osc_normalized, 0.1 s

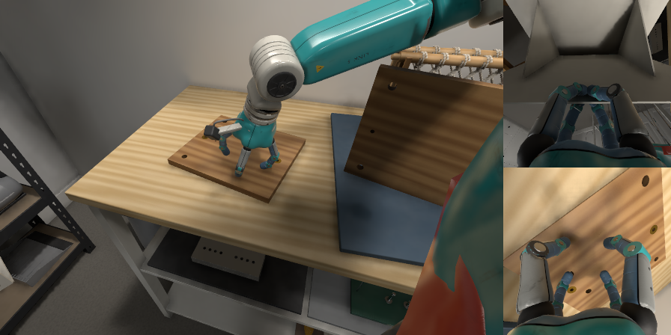R 425 -339 36, 32 0 -95, 47 -87 15, 66, tips 0 -40 123, 39 0 123, 0 39 123, -43 0 123. L 463 265 339, -5 1 -100, 68 -74 -4, 2, tips 0 9 121, 8 0 122, 0 -7 122, -7 0 122. Base. Head -46 42. Camera 134 -60 370, 52 -53 -67, -72 -70 0

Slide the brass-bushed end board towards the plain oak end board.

[-0.072, 0.029, 0.000, 0.008, 0.010, 0.008, -0.05, 0.000, 0.000, 0.000, 0.000, 0.000, 0.000, 0.000, 0.000, 0.000, 0.000, 0.000, 0.000, 0.000, 0.000, 0.000, 0.000, 0.000, 0.000, 1.00, 0.000, 0.000, 0.000, 0.000, 0.000, 0.000, 0.000, 0.000, 0.000, 0.000, 0.000, 0.000, 0.000, 0.000, 0.000, 0.000, 0.000]
